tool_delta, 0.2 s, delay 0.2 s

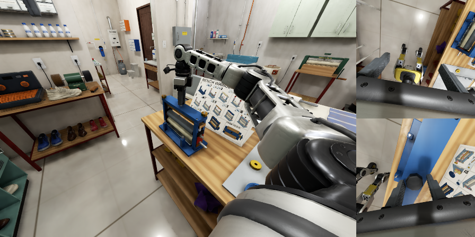R 18 259 542, -1 100 0, 29 1 96, 48. L -245 -36 180, 0 100 0, 77 0 64, 110. Base. Head -40 34. Camera 495, 0 56 83, 100 0 0

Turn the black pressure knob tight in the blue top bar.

R500500500500499396500 L500500500 B500500500
